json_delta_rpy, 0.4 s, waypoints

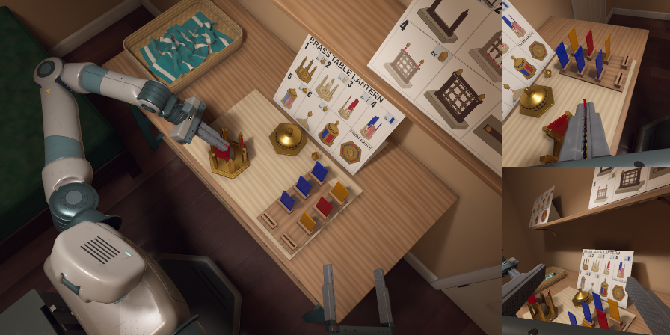R 470 -319 1198, 66 74 -7, 68 -64 -36, 128. L 492 188 1045, 35 -61 -72, -87 -50 0, 3. Base. Camera 211 -249 2166, 25 27 -93, 74 -67 0

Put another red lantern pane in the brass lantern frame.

{"right": {"position": {"x": 0.1, "y": 0.0, "z": 0.0}}, "left": {"position": {"x": -2.8, "y": 5.9, "z": -43.7}, "rotation": {"roll": -3.2, "pitch": -1.9, "yaw": 0.0}, "grip": 0.00}, "base": {"forward": 0.1, "left": 0.1, "turn_left": 0.0}}
